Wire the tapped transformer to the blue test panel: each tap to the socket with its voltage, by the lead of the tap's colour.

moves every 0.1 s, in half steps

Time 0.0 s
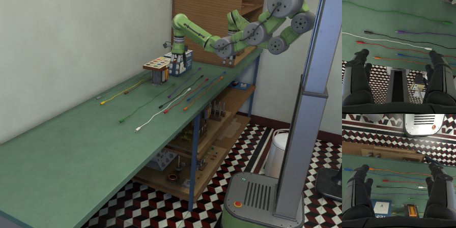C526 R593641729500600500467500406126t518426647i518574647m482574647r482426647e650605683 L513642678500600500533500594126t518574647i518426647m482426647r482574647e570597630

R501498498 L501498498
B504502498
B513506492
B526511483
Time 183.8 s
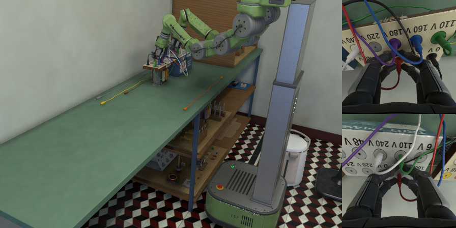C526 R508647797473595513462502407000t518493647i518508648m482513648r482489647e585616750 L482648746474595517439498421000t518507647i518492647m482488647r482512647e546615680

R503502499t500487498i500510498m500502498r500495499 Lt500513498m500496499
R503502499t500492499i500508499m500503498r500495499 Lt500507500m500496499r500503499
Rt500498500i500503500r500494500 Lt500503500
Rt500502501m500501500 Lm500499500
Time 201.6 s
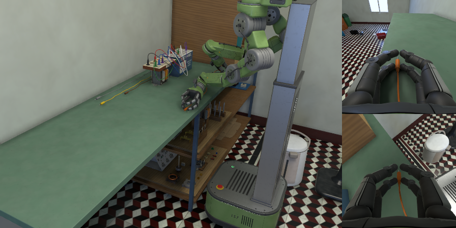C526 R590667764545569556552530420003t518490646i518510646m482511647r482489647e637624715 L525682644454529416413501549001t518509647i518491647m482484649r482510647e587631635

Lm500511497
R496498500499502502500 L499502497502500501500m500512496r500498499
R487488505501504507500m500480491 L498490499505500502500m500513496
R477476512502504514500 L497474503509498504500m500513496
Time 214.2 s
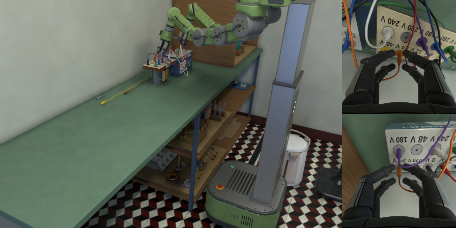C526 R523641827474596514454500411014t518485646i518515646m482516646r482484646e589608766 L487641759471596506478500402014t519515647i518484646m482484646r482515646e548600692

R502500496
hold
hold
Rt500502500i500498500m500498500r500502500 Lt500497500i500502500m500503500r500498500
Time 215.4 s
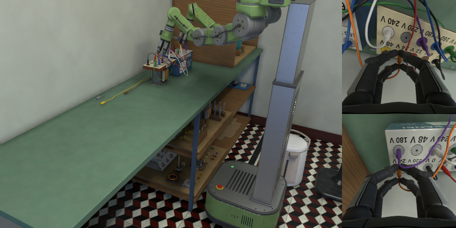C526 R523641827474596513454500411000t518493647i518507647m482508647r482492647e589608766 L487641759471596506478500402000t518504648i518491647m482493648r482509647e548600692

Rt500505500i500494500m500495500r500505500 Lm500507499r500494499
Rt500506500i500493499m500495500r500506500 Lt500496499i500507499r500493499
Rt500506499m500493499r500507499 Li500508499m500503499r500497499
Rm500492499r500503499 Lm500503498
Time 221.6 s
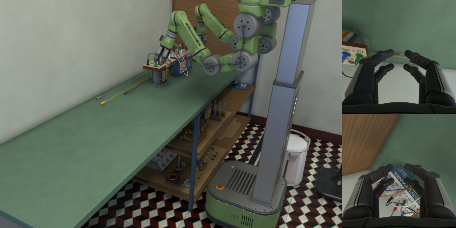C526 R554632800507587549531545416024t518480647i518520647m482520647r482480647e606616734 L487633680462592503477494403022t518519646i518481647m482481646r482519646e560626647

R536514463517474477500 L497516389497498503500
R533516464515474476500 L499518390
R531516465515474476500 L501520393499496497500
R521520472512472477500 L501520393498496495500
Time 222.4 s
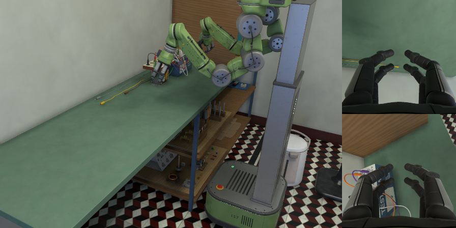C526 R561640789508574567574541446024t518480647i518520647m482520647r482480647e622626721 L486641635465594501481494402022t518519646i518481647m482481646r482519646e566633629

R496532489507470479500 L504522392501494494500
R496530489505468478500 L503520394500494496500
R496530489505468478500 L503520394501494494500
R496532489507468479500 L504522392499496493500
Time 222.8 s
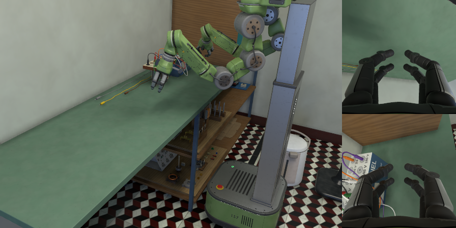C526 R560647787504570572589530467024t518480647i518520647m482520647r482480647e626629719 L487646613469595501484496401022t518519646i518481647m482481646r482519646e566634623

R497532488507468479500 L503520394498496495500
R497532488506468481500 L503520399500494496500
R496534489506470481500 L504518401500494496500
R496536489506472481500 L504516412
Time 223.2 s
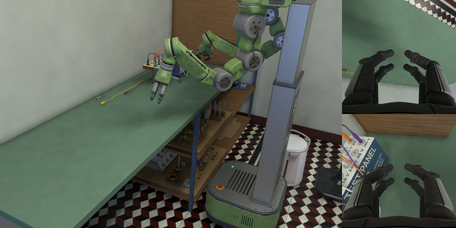C526 R559654785497566575598517489024t518480647i518520647m482520647r482480647e632632716 L487651591473596501487497401022t518519646i518481647m482481646r482519646e563633615

R497534488505476485500 L505512430499498497500
R501522494501486492500 L504508460
hold
L502498501
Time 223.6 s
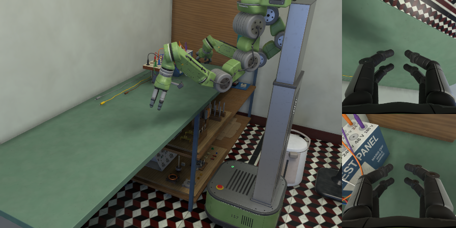C526 R558659783493565576600509501024t518480647i518520647m482520647r482480647e635633715 L487653581474597500488497401022t518519646i518481647m482481646r482519646e562633611

R502500501500500500500
hold
B500503500
B500509500
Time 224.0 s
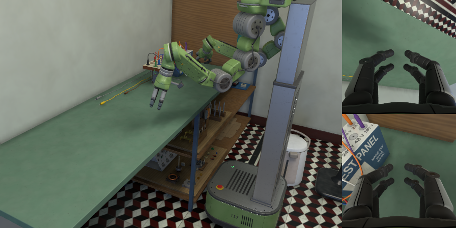C526 R558659783494565576600509501024t518480647i518520647m482520647r482480647e634633715 L487653581474597500488497401022t518519646i518481647m482481646r482519646e561633611

R503498499 B500517500
B500523501
B500530501
B500536501
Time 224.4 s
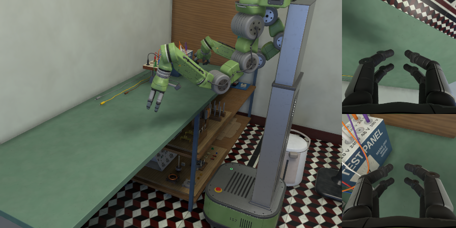C526 R553659776493565576600509501024t518480647i518520647m482520647r482480647e630633707 L483653573474597500488497401022t518519646i518481647m482481646r482519646e557633603

B500542501
L502500496 B500547501
B500552501
B500556501
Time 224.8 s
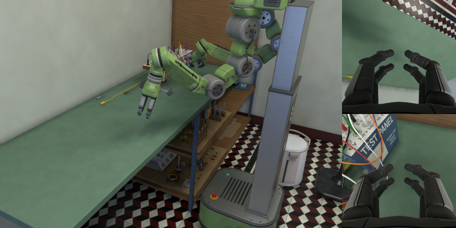C526 R544659758493565576600509501024t518480647i518520647m482520647r482480647e621633690 L475653556474597500489497401022t518519646i518481647m482481646r482519646e549633586

B500559501
B499562501
B499565502
B500567502
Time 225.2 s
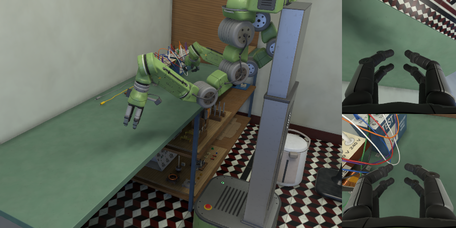C526 R532659735493565576600509501024t518480647i518520647m482520647r482480647e609633667 L463653532474597500489497401022t518519646i518481647m482481646r482519646e537633563

B500567502
B500567501
B500567501
B500566501
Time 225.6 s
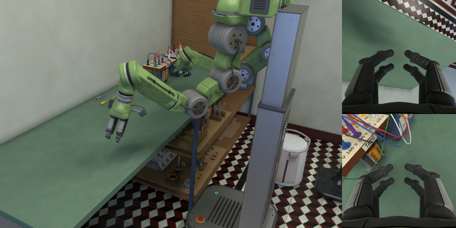C526 R518659709493565576600509502024t518480647i518520647m482520647r482480647e596633642 L450653506474597500489497401022t518519646i518481647m482481646r482519646e524633537

B499563502
B499560502
B500558501
B500553501
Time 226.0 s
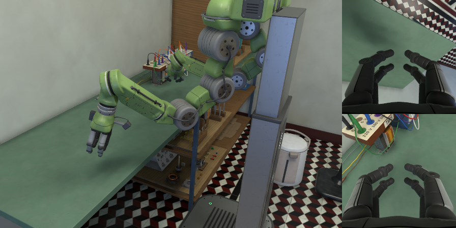C526 R506658686492565576600509502024t518480647i518520647m482520647r482480647e584633619 L439653483474597500490497401022t518519646i518481647m482481646r482519646e513633514

B500548501
B500543501
B500538501
B500533501
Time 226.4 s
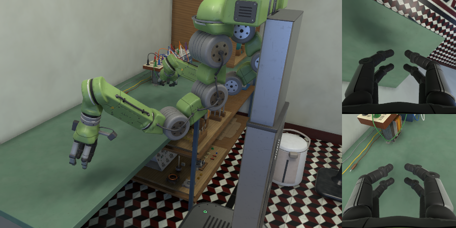C526 R497659669492565576600509503024t518480647i518520647m482520647r482480647e576633603 L431653466474597500490497401022t518519646i518481647m482481646r482519646e505633498

B500526501
B500519500
B500512500
hold
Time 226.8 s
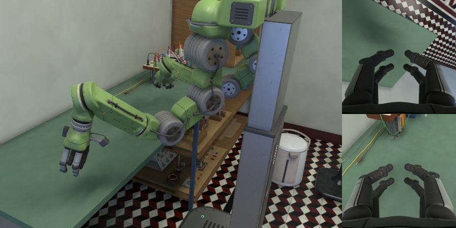C526 R493658661492565576600509503024t518480647i518520647m482520647r482480647e572633595 L427653458474597500490497401022t518519646i518481647m482481646r482519646e501633490

hold
hold
hold
hold
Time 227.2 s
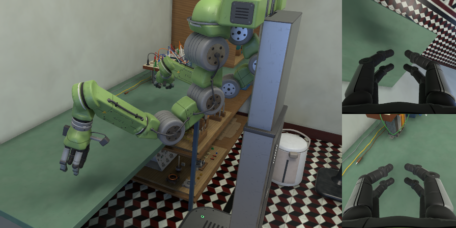C526 R494659662492565576600509503024t518480647i518520647m482520647r482480647e572633595 L427653458474597499490497401022t518519646i518481647m482481646r482519646e501633490

hold
R462504516501496498500
R425510537502490496500
R405512547502488496500
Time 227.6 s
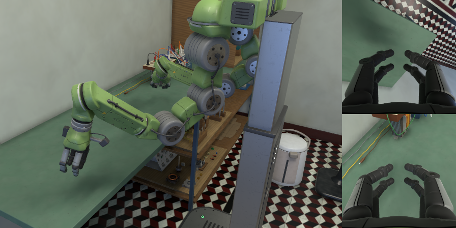C526 R486660665491565576600507506024t518480647i518520647m482520647r482480647e564633597 L427653457474597500490497401022t518519646i518481647m482481646r482519646e501633489

R403514547500488496500
R404512545502488496500
R408512545502488496500
R408514545501488498500
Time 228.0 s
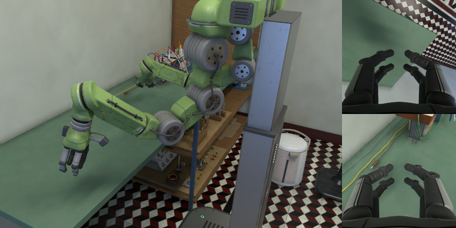C526 R465663674488564576599503513024t518480647i518520647m482520647r482480647e546631603 L427653458474597499490497401022t518519646i518481647m482481646r482519646e501633489

R407514546501490498500
R409516547501490498500
R411518548500490500500
R417522549500492500500
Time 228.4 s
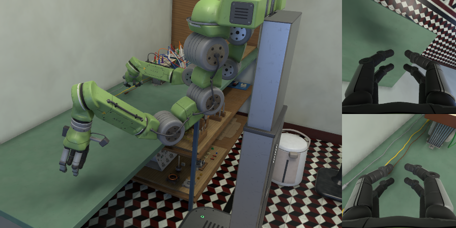C526 R446667684485564575598501519024t518480647i518520647m482520647r482480647e528625611 L427653458474597499490497401022t518519646i518481647m482481646r482519646e501633489

R429526547500492500500
R458532545500494500500
R484536541
R498524523
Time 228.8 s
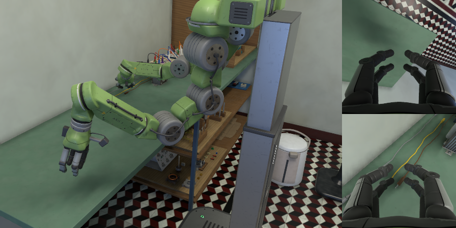C526 R435673693483564575597499522024t518480647i518520647m482520647r482480647e517618618 L427653458474597499490497401022t518519646i518481647m482481646r482519646e501633489

R502508510
hold
R502498501500498500500
hold
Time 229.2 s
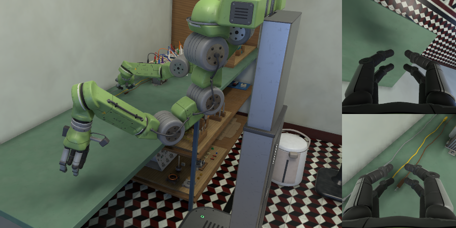C526 R435675694482564575597500523024t518480647i518520647m482520647r482480647e516618619 L427653458474597499490497401022t518519646i518481647m482481646r482519646e501633489

hold
R504498500
hold
R508504508
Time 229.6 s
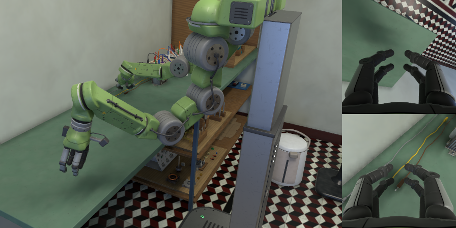C526 R435674695482564575597500524024t518480647i518520647m482520647r482480647e517618619 L427653458474597499490497401022t518519646i518481647m482481646r482519646e501633489

R515516520
R520524529
R517524525
R513522519
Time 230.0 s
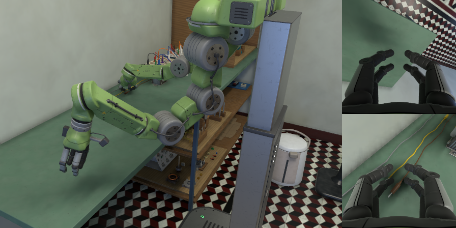C526 R438679700482564575597500523024t518480647i518520647m482520647r482480647e517619621 L427653458474597499490497401022t518519646i518481647m482481646r482519646e501633489

R509520510
R507514505
R504506502
hold
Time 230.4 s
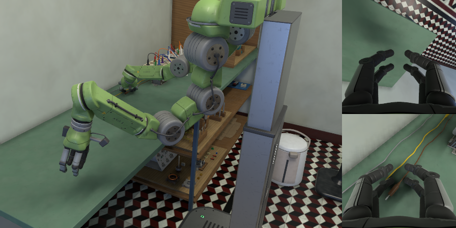C526 R439681701482564575597500524024t518480647i518520647m482520647r482481647e517619622 L427653458474597499490497401022t518519646i518481647m482481646r482519646e501633489

Rr500499500
Rt500506500i500495500m500495500r500505500
hold
Rt500506500i500495500m500495500
Rt500505500i500495500m500494500r500506500
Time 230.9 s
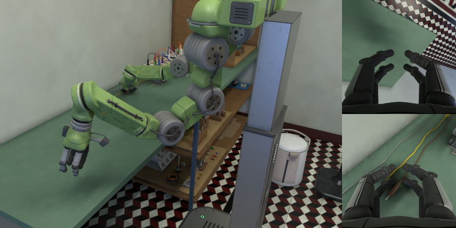C526 R439681701482564575597500524014t518486647i518516647m482516647r482483647e517619622 L427653458474597499490497401022t518519646i518481647m482481646r482519646e501633489

Rt500501500i500498500m500497500r500503500
Rt500505498i500494498m500493498r500507498
Rt500508497i500489496m500489496r500512496
Rt500508497m500490496r500512495
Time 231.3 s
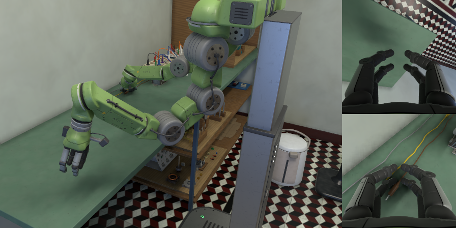C526 R438681701482564575597500524003t518491645i518510645m482510646r482488646e517619622 L427653458474597499490497401022t518519646i518481647m482481646r482519646e501633489

R505502493
R502500481t500496502i500504502m500504502r500498502
R497500463500498500500r500497503
R493500447498498499500i500504502m500505503r500496503
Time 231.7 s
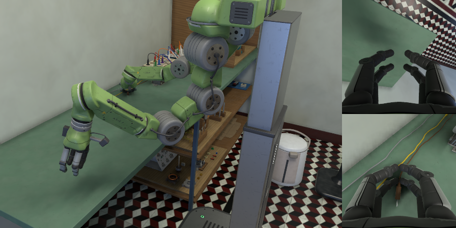C526 R438681697482564575597500524002t518491646i518509645m482510646r482491646e518621620 L427653458474597499490497401022t518519646i518481647m482481646r482519646e501633489

R494502430495498498500t500504500i500497501m500497501r500497501
R499504414491496496500t500505500m500495500
R506504402488492497500t500505500m500493499
R512504398485492495500t500505500i500495500m500493499
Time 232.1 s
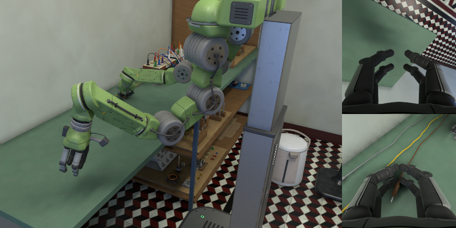C526 R437681681480568571596500527000t518494647i518508647m482508647r482488647e522624612 L427653458474597499490497401022t518519646i518481647m482481646r482519646e501633489

R514504395483492495500t500506500i500494500m500494500
R513504392484490493500m500499500
R515504393484490493500t500504499i500494498m500497499r500504499
R515506393483490495500t500508496i500488495m500491496r500511497
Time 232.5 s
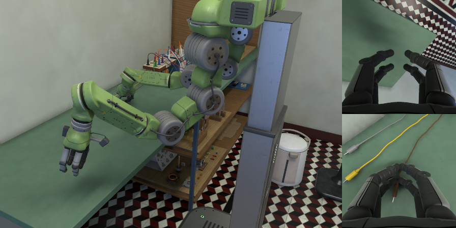C526 R439682659479576562594499534000t518495648i518508649m482505647r482487647e528627604 L427653458474597499490497401022t518519646i518481647m482481646r482519646e501633489

R514506395483492495500t500511494i500484492m500487494r500514495
R513506392484492493500
R513506392484494493500t500510495
R515506393483496495500i500485493
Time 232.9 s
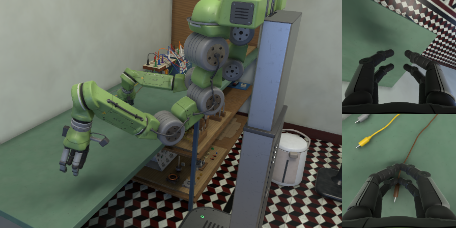C526 R441682639478582553592500539000t518496648i518507648m482504647r482490647e532628598 L427653458474597499490497401022t518519646i518481647m482481646r482519646e501633489

R513506416486500496500
R510504454
hold
hold
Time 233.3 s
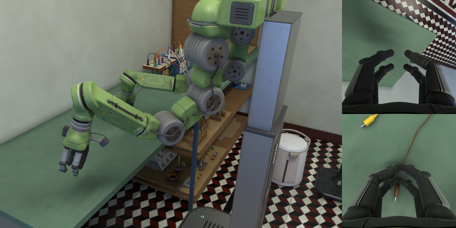C526 R443682625479586547592500539000t518496648i518507648m482504647r482490647e533627595 L427653458474597499490497401022t518519646i518481647m482481646r482519646e501633490

R504504500498500499500
R503504497
R508504466495504498500
R514506425490512498500
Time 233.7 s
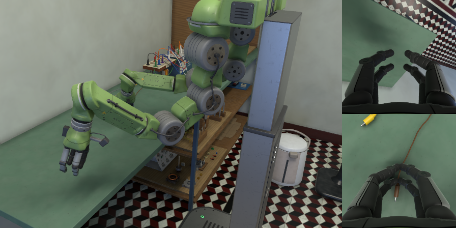C526 R443682623480587546592501538000t518496648i518507648m482504647r482490647e533627594 L427653458474597499490497401022t518519646i518481647m482481646r482519646e501633490

R517506398488516497500
R517506392488518497500
R517504392486518496500
R519504393486518496500
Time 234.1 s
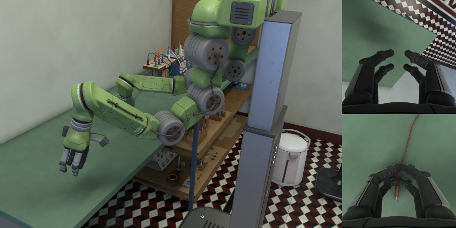C526 R446682602487590541596502527000t518496648i518507648m482503646r482490646e530625588 L427653458474597499490497401022t518519646i518481647m482481646r482519646e501633489

R518504394486518496500
R518504394487518499500
R519504393487518499500
R520504391488518497500
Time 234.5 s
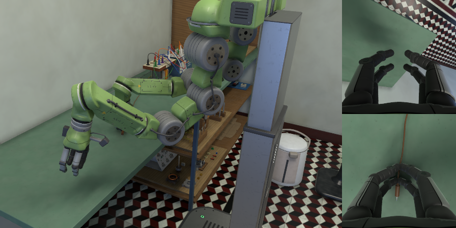C526 R449683580492594534599503514000t518496648i518507648m482503646r482491646e528623580 L427653458474597499490497401022t518519646i518481647m482481646r482519646e501633490

R519504393486518496500
R519504393486518496500
R520504395486518496500
R520504395488516497500
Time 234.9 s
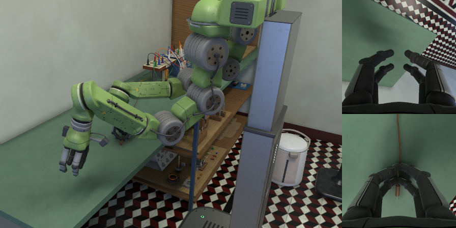C526 R452683558499596527600501501000t518496648i518507648m482503646r482491646e524620572 L427653458474597499490497401022t518519646i518481647m482481646r482519646e501633490

R516504404490514498500
R513504416492512499500
R507504429
R504502443496502500500r500510496
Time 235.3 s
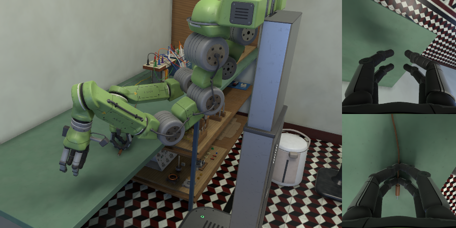C526 R454683540501598522600500493000t518496648i518507648m482502646r482491646e521617564 L427653458474597499490497401022t518519646i518481647m482481646r482519646e501633490

R503502464t500505497i500490495m500494497r500507497
Rt500495498i500501497m500505499r500498499
R505502498t500487499i500510498m500515500r500491500
Rt500486499i500512499m500517501r500490501
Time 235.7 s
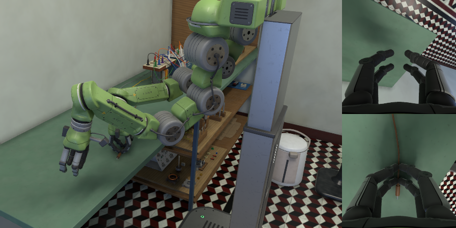C526 R454684536501598521600500493001t518491646i518508646m482506645r482490645e520616562 L427653458474597499490497401022t518519646i518481647m482481646r482519646e501633490

Rm500517501r500489501
Rm500513501r500490501
Rm500510501r500492501
hold
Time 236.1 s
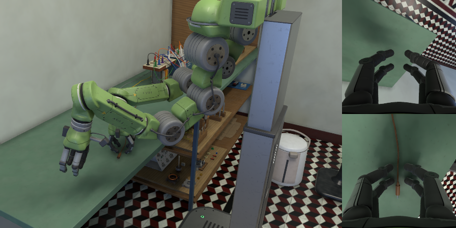C526 R454684536501598521600500493022t518481646i518519647m482521645r482480646e520616562 L427653458474597499490497401022t518519646i518481647m482481646r482519646e501633490

R503486503m500505502r500496502
R504464506
R503442512m500498501r500501501e500474504 Le498502499
R504428521m500495499r500504499
